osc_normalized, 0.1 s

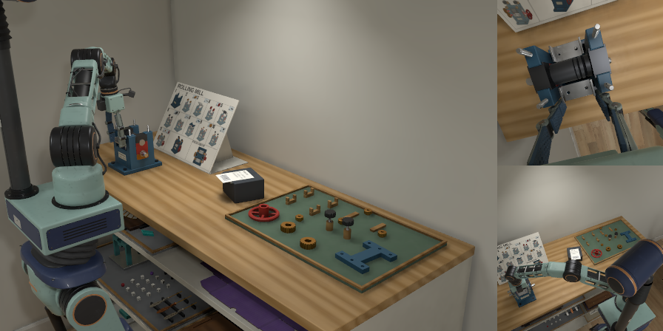R 421 559 127, 7 0 -100, 1 -100 0, 67. Base. Camera -523 -1396 830, 59 72 -36, 77 -63 -1

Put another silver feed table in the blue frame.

[0.000, 0.001, -0.023, 0.000, 0.000, 0.000, 0.18, 0.000, 0.000, 0.000]
